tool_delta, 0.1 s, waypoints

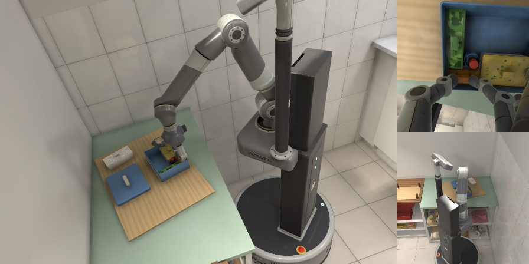R -244 947 974, 2 100 0, -50 1 86, 18, tips 0 -21 175, 30 118 162, 0 20 177, -30 117 163. Base. Camera 1019, -11 64 76, 99 16 0

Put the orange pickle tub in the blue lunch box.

R500500501499501500486t500501500i500499500m500499500r500499500 B500500500
